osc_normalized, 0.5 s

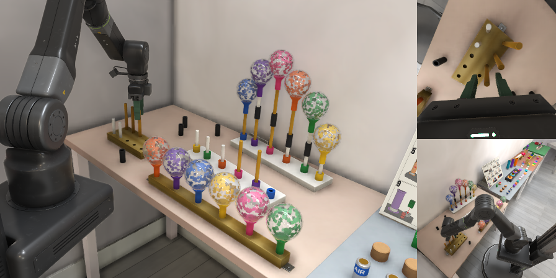R 589 72 119, 0 0 -100, 94 34 0, 39. Base. Camera -518 -669 661, 83 35 -43, 41 -91 4

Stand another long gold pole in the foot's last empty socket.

[0.000, 0.002, 0.010, 0.000, 0.000, 0.000, 1.00, 0.000, 0.000, 0.000]
